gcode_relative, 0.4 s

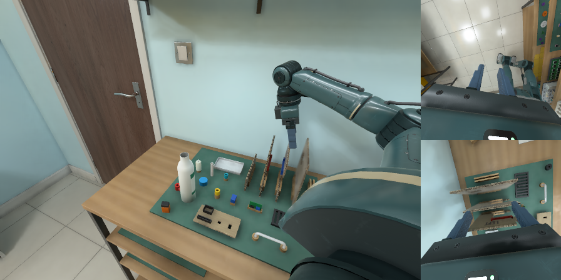R 326 -596 253, -26 -15 -96, -50 87 0, 88. L 308 350 333, 0 0 -100, 0 -100 0, 31. Base. Head -39 33. Camera 99 -56 577, 65 -53 -54, -63 -78 0

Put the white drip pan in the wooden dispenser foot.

T1 G91 G1 X58.9 Y18.9 Z-6.7 A2.3 B-3.8 C-0.2 S87.6
